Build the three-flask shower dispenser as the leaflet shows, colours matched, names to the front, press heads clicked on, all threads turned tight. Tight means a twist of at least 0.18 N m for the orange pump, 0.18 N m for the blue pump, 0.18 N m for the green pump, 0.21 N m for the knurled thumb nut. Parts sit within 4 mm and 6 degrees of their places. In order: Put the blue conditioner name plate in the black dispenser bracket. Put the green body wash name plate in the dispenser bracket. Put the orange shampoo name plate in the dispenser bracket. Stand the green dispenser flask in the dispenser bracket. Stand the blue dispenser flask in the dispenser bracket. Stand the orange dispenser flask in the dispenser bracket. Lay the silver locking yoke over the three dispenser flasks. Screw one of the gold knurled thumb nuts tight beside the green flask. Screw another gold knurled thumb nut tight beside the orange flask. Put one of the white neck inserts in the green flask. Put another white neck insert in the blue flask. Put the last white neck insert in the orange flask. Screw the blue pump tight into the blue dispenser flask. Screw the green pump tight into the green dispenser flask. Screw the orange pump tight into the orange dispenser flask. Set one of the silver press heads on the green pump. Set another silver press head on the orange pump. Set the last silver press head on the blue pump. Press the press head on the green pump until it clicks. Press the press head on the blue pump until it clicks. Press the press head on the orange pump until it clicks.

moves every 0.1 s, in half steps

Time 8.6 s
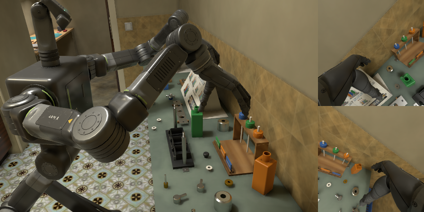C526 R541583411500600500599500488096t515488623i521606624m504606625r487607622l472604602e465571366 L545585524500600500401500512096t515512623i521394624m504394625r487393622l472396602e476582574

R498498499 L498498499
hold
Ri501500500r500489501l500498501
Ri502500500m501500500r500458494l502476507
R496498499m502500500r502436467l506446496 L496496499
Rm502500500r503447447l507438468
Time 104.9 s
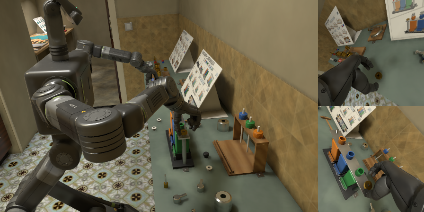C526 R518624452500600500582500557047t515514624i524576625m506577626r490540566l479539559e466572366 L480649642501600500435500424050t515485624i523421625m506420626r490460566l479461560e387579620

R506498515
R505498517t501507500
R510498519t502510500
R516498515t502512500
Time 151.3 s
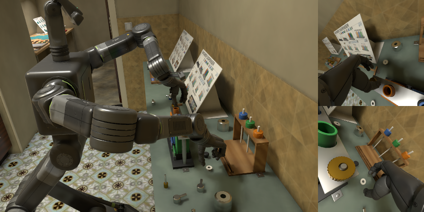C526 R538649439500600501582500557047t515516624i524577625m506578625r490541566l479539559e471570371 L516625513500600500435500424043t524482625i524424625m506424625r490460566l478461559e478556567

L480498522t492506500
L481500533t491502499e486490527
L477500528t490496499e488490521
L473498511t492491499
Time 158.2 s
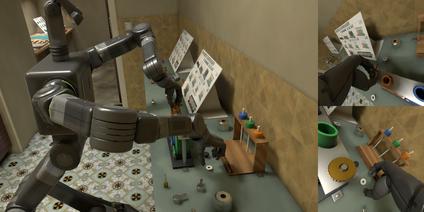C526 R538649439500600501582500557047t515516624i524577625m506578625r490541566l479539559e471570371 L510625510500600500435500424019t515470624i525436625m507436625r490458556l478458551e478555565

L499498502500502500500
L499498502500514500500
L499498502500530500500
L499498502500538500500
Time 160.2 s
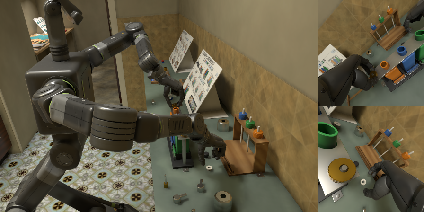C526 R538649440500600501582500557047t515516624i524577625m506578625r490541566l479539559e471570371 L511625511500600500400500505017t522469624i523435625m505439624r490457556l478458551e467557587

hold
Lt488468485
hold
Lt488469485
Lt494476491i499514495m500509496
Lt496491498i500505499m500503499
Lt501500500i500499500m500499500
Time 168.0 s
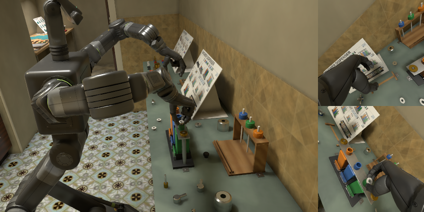C526 R514620463499600500582501557016t515531624i524562625m506562625r490542556l478542551e470553376 L513600543500600500400500493047t515484624i524422626m506423626r490460566l478461560e444553607

hold
hold
R498500499t501506498i499497499m500497499
R498502499t500501500i500500501m500500501
Rt500499500i500501500m500501500
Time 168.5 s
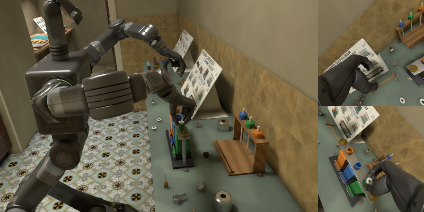C526 R515621463499600500582500557017t515530624i524562626m506562625r490542556l478542551e470553376 L513600543500600500400500493047t515484624i524422626m506423626r490460566l478461560e444553607

Rt500499500i500502500m500502500
Rt500498500i500502500m500503500
Rt500498500i500503500m500503500
R497498500t500495500i500506500m500505500r500500503l500499503
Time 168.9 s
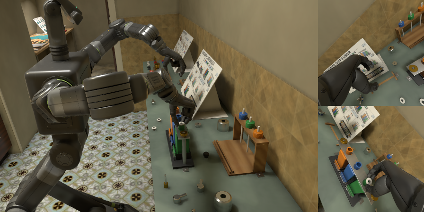C526 R515621463499600500582501557022t515528624i524565625m506565625r490542556l478542551e470553376 L513600543500600500400500493047t515484624i524422626m506423626r490460566l478461560e444553607

Rr500499504
Rm500503500r500498508l501498506
Rt500498500l500499504
R498494499t500497500i500503500m500503500l500500503
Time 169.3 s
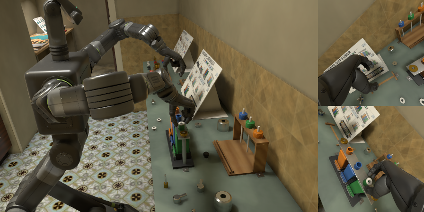C526 R514621463499600500582501557030t515524624i524570625m506569625r490540563l478540556e471553376 L513600543500600500400500493047t515484624i524422626m506423626r490460566l478461560e444553607

R497480500t500492500i500508500m500508500r500500502l500500502
R495466506r500500502
R483464527
R470470550l501500501
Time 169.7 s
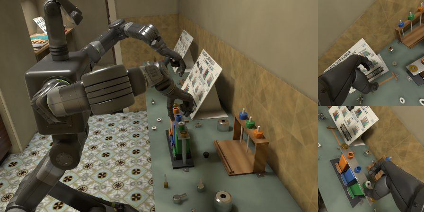C526 R512615467499600500582501557046t515517624i524577625m506577625r490540566l478540558e470550377 L513600542500600500400500493047t515484624i524422626m506423626r490460566l478461560e444553607

R460480571
R454492581e534466572
R449500588l500499501
R451500589
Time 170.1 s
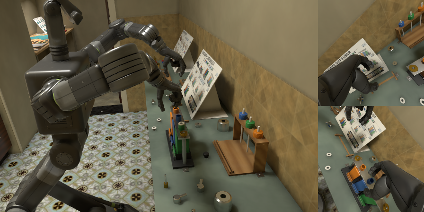C526 R503614485499600500582501557046t515516624i524578625m506577625r490540566l479539559e478544392 L513600543500600500400500493047t515484624i524422626m506423626r490460566l478461560e444553607

R451500586
R451500586501500498500
R451506586e520484602
R450514583
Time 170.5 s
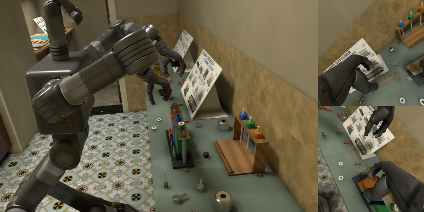C526 R492615504500600500582500557046t515516624i524578625m506577625r490540566l479539560e484540413 L513600543500600500400500493047t515484624i524422626m506423626r490460566l478461560e444554607

R455530577
R460548568
R470570550
R478584534
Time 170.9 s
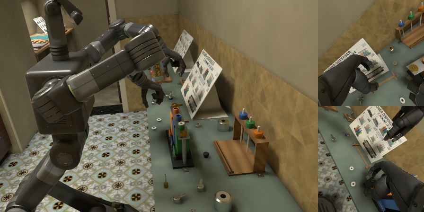C526 R485627518500600500582500557046t515516624i524578625m506577625r490540566l479539560e488545433 L513600543500600500400500493047t515484624i524422626m506423626r490460566l478461560e444554607

R489586517
R493584505
R497572497
R497556497
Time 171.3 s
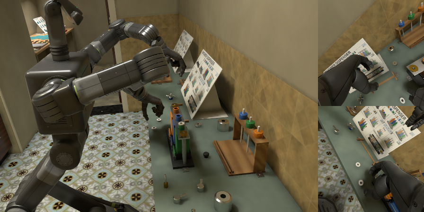C526 R484645519500600500582500557046t515516624i524578625m506577625r490540566l479539560e492557440 L513600543500600500400500493047t515484624i524422626m506423626r490460566l478461560e444553607

R498538499e510546503
R500524497e507540501
R500510497e504522498
Re501510498
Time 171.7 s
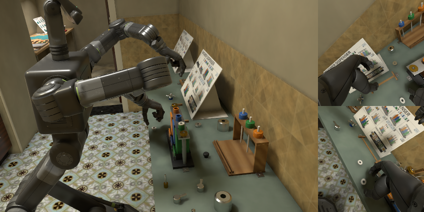C526 R484650519500600500582500557046t515516624i524578625m506577625r490540566l479539560e493565441 L513600543500600500400500493047t515484624i524422626m506423626r490460566l478461560e444553607

hold
hold
hold
hold
hold
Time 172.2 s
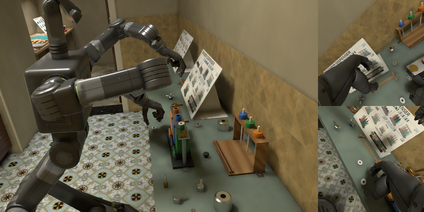C526 R484649519500600500582500557046t515516624i524578625m506577625r490540566l479539560e493565440 L513600543500600500400500493047t515484624i524422626m506423626r490460566l478461560e444552607

hold
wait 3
R497526503t500505500i500495500m500496500e501530511
R498550506t500510500i500489500m500490500e506566505
R496548505t500511500i500488500m500489500e503564505
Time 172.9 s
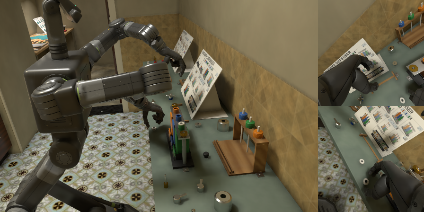C526 R484655520500600500582500557038t515520624i524573625m506574625r490540566l479539560e494572441 L513600543500600500400500493047t515484624i524422626m506423626r490460566l478461560e444552607

R498530499500502497500t500510500i500488500m500489500e501536506
R498514499t500509500i500495500m500496500
R497504497500500500500t500502500i500495500m500496500
Rt500498500i500499500
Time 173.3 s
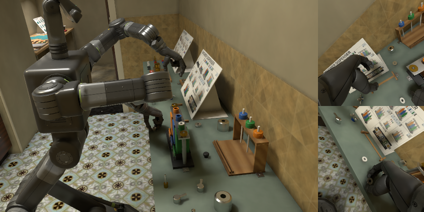C526 R484659520500600500583500556019t515530624i524563626m506565625r490540566l479539560e494576442 L513600543500600500400500493047t515484624i524422626m506423626r490460566l478461560e444552607

Rt501502499i499496499m500497499r500500499l500500499
Rt501510497i499495498m500496498r500500497l501500498
Rt501514496i499494498m500495498l501500497
Rr500500497
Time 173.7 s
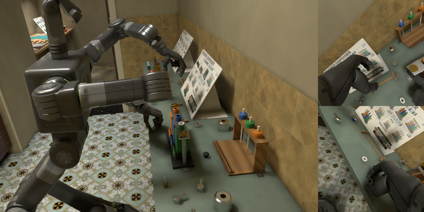C526 R484659520500600500583500556016t515530624i524561625m506563625r490540564l479539558e494576442 L513600543500600500400500493047t515484624i524422626m506423626r490460566l478461560e444552607

R498498499i499494498m500494498r500500497l501501497
Rr500500497
Rr500500497l500501498
Rt500509498i499496499m499495498r500500497l500500498
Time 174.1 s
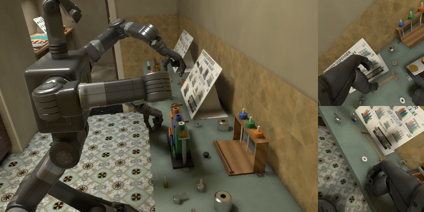C526 R484659520500600500583500556016t515531623i524560625m507563625r490540561l479540555e494576442 L513600543500600500400500493047t515484624i524422626m506423626r490460566l478461560e444552607

Rt500507499i499497500l500500498
R498494499r500501497l500501498
R500480497m500496499l500501498
R499460494
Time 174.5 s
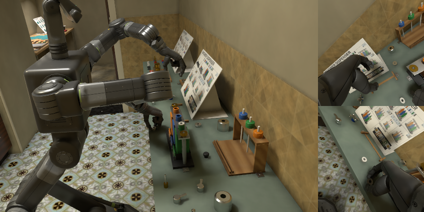C526 R484658520500600500583500556016t515530624i523560626m506563625r491540557l479541552e494575441 L513600543500600500400500493047t515484624i524422626m506423626r490460566l478461560e444552607

R499442486
R499430473t500508498r499501499l500501499
R497422453
R498418436
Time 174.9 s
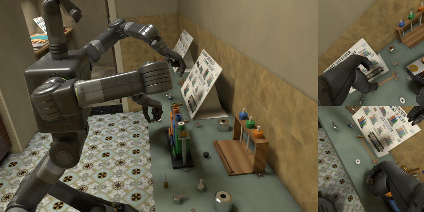C526 R484644515500600500583500556016t515530624i523560626m506563625r490541556l478542551e494565434 L513600543500600500400500493047t515484624i524422626m506423626r490460566l478461560e444552607

R504422429t501509497i500496498m500495498r500502499
R517426426t501511497i499495498m500494498
R532432428t501512496i499494498m500493497
R547434433i499495498
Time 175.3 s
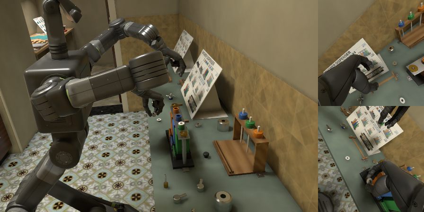C526 R488628499501600500583500556016t515531624i523560625m506563625r490543556l478542551e490553414 L513600543500600500400500493047t515484624i524422626m506423626r490460566l478461560e444552607

R558440439t501512496i499494498m500492497
R567442443
R570448449
R568456455
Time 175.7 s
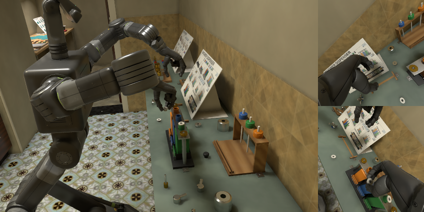C526 R502616487500600500583500556015t515531624i524559625m506563625r490543556l478542551e482548396 L513600543500600500400500493047t515484624i524422626m506423626r490460566l478461560e444552607

R558468460e478494461
R547482468e484498472
R529498480
R514510489
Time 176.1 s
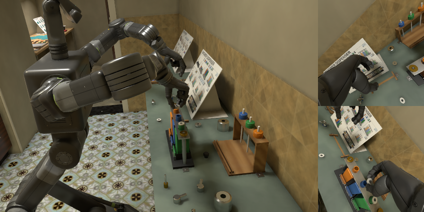C526 R512612481500600500583500556015t515531624i524559625m506563625r490543556l478542551e479548390 L513600543500600500400500493047t515484624i524422626m506423626r490460566l478461560e444553607

R504508495
hold
hold
hold
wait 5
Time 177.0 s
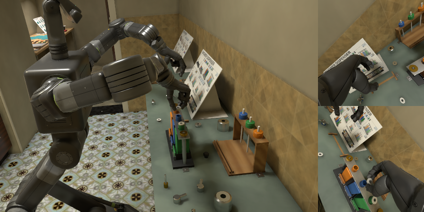C526 R513613480500600500583500556015t515531624i524559625m506563625r490543556l478542551e479549389 L513600543500600500400500493047t515484624i524422626m506423626r490460566l478461560e444553607

hold
R497510500
R496522502
R497528500
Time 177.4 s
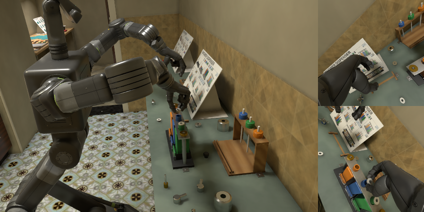C526 R513616481500600500583500556015t515531624i524559625m506563625r490543556l478542551e480550390 L513600543500600500400500493047t515484624i524422626m506423626r490460566l478461560e444553607

R498524499
R498518499
R498512499
hold
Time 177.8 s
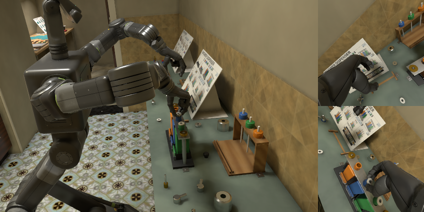C526 R513621481500600500583500556015t515531624i524559625m506563625r490543556l478542551e481553390 L513600543500600500400500493047t515484624i524422626m506423626r490460566l478461560e444553607

Rt500512497i499495499
hold
hold
R498500499t500506498i500498499m500496498
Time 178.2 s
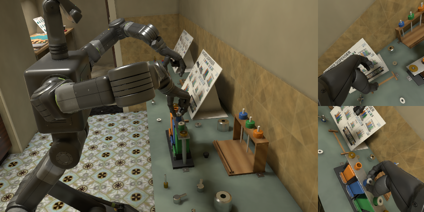C526 R513621481500600500583500556015t514531624i523559625m506563625r490543556l478542551e481553390 L513600543500600500400500493047t515484624i524422626m506423626r490460566l478461560e444553607

R498502499t501500500i500500499m500500501
Rt500499500i500501500m500501500
Rt500499500i500502500m500502500
Rt500499499i500502500m500502499
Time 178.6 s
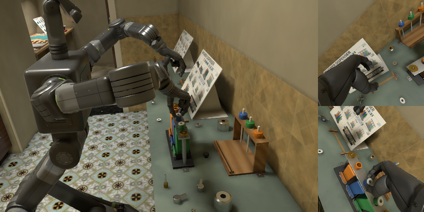C526 R513621481500600500583500556019t515529624i524561625m506564625r490543556l478542551e481553390 L513600543500600500400500493047t515484624i524422626m506423626r490460566l478461560e444553607

Rt500498500i500503500m500503500
Rt500495500i500508500m500505500r500499504l500499503
Rr500499503
Rm500503500r500498507l501498506
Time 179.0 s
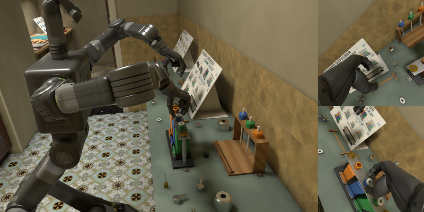C526 R513621481500600500583500556028t514525624i524568625m506569625r490542558l478541553e481553390 L513600543500600500400500493047t515484624i524422626m506423626r490460566l478461560e444553607

Rr500499504l500499503
R497496497t501497500i500503500m500503500r500500504 L497500497
R497482497t501492500i500509500m500508500r500500502l500500502 L490512497500494500500
R499466494t500488500i500512500m500511500r500500502 L483526496500488500500
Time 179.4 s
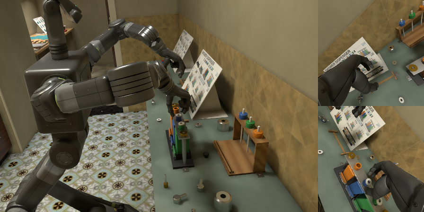C526 R513620481500600500583500556036t515521624i524572625m506573625r490541563l478540556e481553390 L513601543500600500400500491047t515484624i524422626m506423626r490460566l478461560e444553607

R502458478m500509500r500500502 L478534498500482500500
R506454458r500500502l500500502 L477540497500476500500
R512456438e459488446 L475546495500470500500
R515462425r500499501e452496438 L474550494500464500500
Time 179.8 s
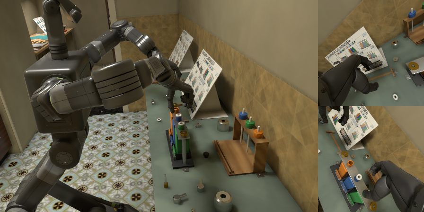C526 R515610471500600500583500556055t515512624i524582625m507582625r490541566l478540559e475550382 L507612542500600500404500470047t515484624i524422626m506423626r490460566l478461560e447555606

R516466417l501499501e449506436 L473550496500462500500
R517470416e450514438 L470552496502464501500
R518472421e453516446 L471550497502464501500
R515474427e457516455 L471552497500462500500
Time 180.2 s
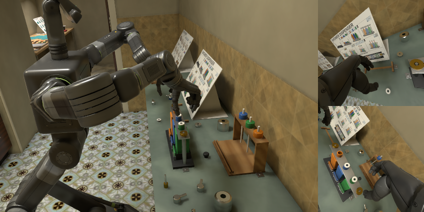C526 R519604453500600500583500556055t514511624i524582625m506582625r490540566l479539560e464552370 L501623541500600500416500445047t515484624i524422626m506423626r490460566l478461560e454557601

R510476441e465512467 L473552499500462500500
R508480452500500500500e472510474 L471554497500464500500
R505488468 L471552497500464500500
R504492480 L473552499500464500500
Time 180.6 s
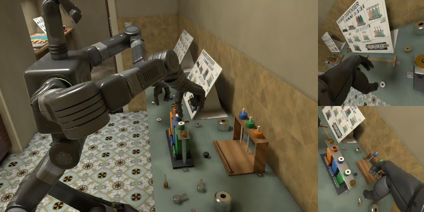C526 R521601444500600500583500556055t514511624i524582625m506582625r490540566l479539560e458555364 L495635541500600500435500424047t515484624i524422626m506423626r490460566l478461560e462562595

R502494491 L474550500500464500500e532528470
L476546498500468500500
L476542498500472500500
L478538498500480500500
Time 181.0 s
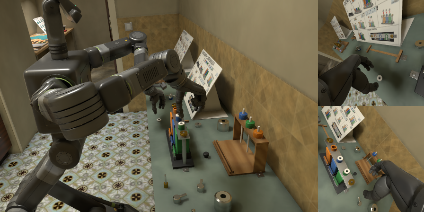C526 R521600443500600500583500556055t514511624i524582625m506582625r490540566l479539560e457555363 L491645540500600500452500412047t515484624i524422626m506423626r490460566l478461560e468569590

L484528500500488500500
L487520500
hold
hold
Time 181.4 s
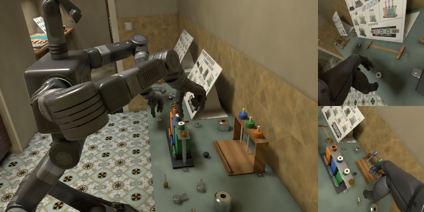C526 R521600443500600500583500556055t514511624i524582625m506582625r490540566l479539560e457555363 L489649540500600500457500410047t515484624i524422626m506423626r490460566l478461560e469573589

L499498502
hold
hold
hold
hold
R497496503 L499498502
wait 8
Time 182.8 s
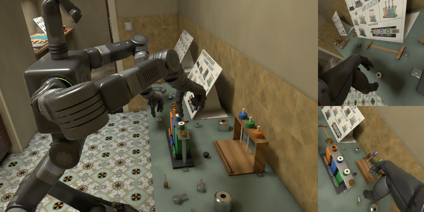C526 R521600443500600500583500556055t514511624i524582625m506582625r490540566l479539560e457555363 L489649540500600500456500410047t515484624i524422626m506423626r490460566l478461560e469573589

L506526502t500495500i500506500m500506500
L510550503t500489500i500511500m500511500
L507550504t500488500i500513500m500513500e508524491
L502532501t500489500i500513500m500512500
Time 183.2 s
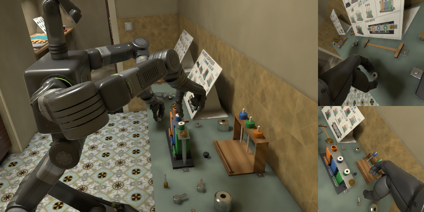C526 R521600443500600500583500556055t514511624i524582625m506582625r490540566l479539560e457555363 L490657541500600500456500410029t515476624i524432626m506432626r490460566l478461560e470577588

L500514500t500491500i500507499m500506499
L497502500498498499500t500497500i500505499m500504499
Lt500499499
Lt501494498i499505499m500504499r500500498l501500499
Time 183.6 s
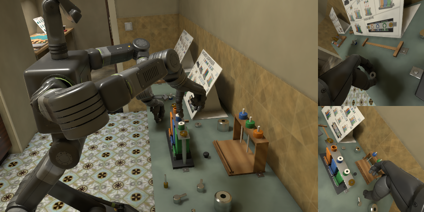C526 R521600443500600500583500556055t514511624i524582625m506582625r490540566l479539560e457555363 L491659541500600500457500410018t515471625i524438625m506438625r490460566l478461560e471578587

Lt501488496i498507498m500506498r500500497l501500497
Lt502486496m500506498
Lt501486496i499507498m500507498r500500497
Li499508498r500500497l501499497
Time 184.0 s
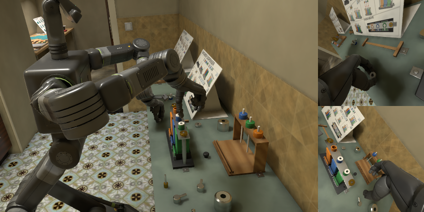C526 R521600443500600500583500556055t514511624i524582625m506582625r490540566l479539560e457555363 L491659541500600500457500410016t515470624i524439625m506439625r490460563l479461557e471578587

Lm500507497
Lr500500497
Lr500500497l500500498
hold
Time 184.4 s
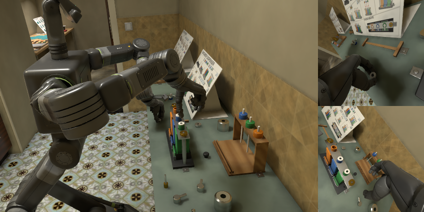C526 R521600443500600500583500556055t514511624i524582625m506582625r490540566l479539560e457555363 L490659541500600500457500410015t515470624i524440626m506440625r490460560l479460554e471578587

L499496502r500499497l500500498
L499482502
L499464502500502500500
L500444500500506500500r500499499l500499499
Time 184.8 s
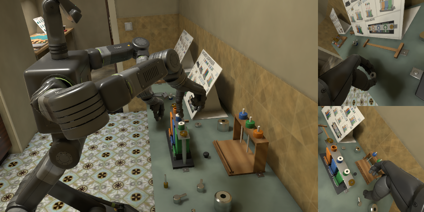C526 R521600443500600500583500556055t514511624i524582625m506582625r490540566l479539560e457555363 L491657541500600500457500410015t515470624i524440626m506440625r490459557l479460552e470576588

L498430499500510500500
L500416497500516500500e483444515
L502406494500520500500t502486496r499499499l500499499e481436510
L507406482500520500500e486442501
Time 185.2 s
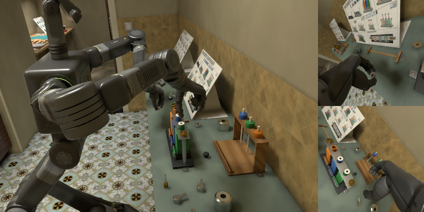C526 R521600443500600500583500556055t514511624i524582625m506582625r490540566l479539560e458555363 L491638540500600500447500415015t515470624i524440626m506440625r490458557l478459551e466565591

L512412469500520500500e493434487
L522418454500520500500e502422466
L527432442502520501500e513442456
L532444428500520500500e523464446
